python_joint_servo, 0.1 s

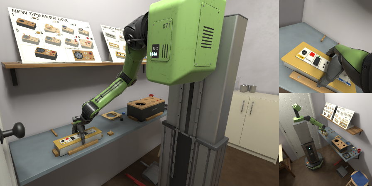R joints -35 45 101 -66 111, 245 -488 804, 8 2 -100, 13 -99 0, 84, tips 14 -5 124, 23 95 126, 6 93 125, -10 43 56. Torso joints 813. Base. Camera 437 303 1271, -61 -76 -25, -78 62 3
arm.servo_j([-0.608, 0.792, 1.765, -1.149, 1.937])
arm.gripper.move(0.084)
arm.move_thumb(0.014, -0.005, 0.124)
arm.move_index(0.023, 0.095, 0.126)
arm.move_middle(0.006, 0.093, 0.125)
arm.move_ring(-0.010, 0.043, 0.056)
torso.move(0.813)
base.move(0.000, 0.000, 0.000)

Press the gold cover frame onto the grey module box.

arm.servo_j([-0.587, 0.774, 1.714, -1.112, 1.914])
arm.gripper.move(0.070)
arm.move_thumb(0.016, 0.032, 0.124)
arm.move_index(0.022, 0.080, 0.127)
arm.move_middle(0.006, 0.082, 0.124)
arm.move_ring(-0.010, 0.044, 0.056)
